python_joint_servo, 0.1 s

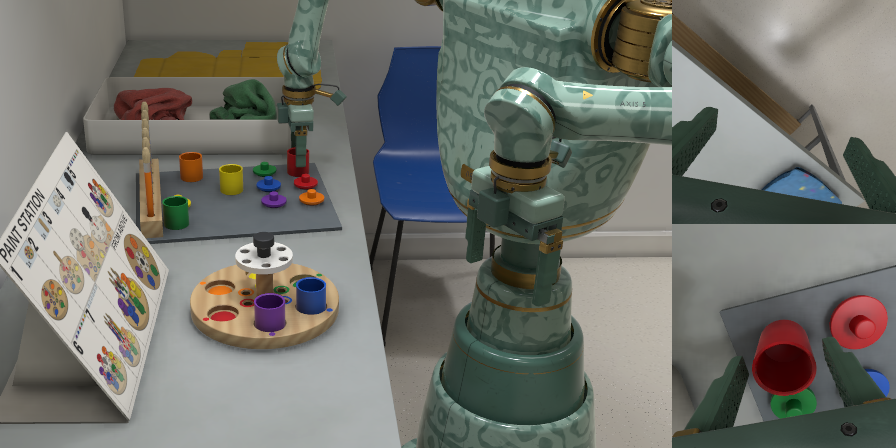R joints 7 104 -69 111 81 -26 52, 168 -539 50, 1 0 -100, 39 92 0, 65. L joints 98 73 -93 113 125 -108 74, 410 370 272, 1 0 -100, 0 100 0, 110. Torso joints 397. Base. Camera 1136 1109 843, -49 -75 -45, -84 54 1
right.servo_j([0.118, 1.815, -1.212, 1.944, 1.408, -0.452, 0.904])
right.gripper.move(0.065)
left.servo_j([1.703, 1.274, -1.625, 1.966, 2.185, -1.887, 1.295])
left.gripper.move(0.110)
torso.move(0.397)
base.move(0.000, 0.000, 0.000)

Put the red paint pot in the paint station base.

right.servo_j([0.118, 1.816, -1.211, 1.944, 1.413, -0.454, 0.909])
right.gripper.move(0.041)
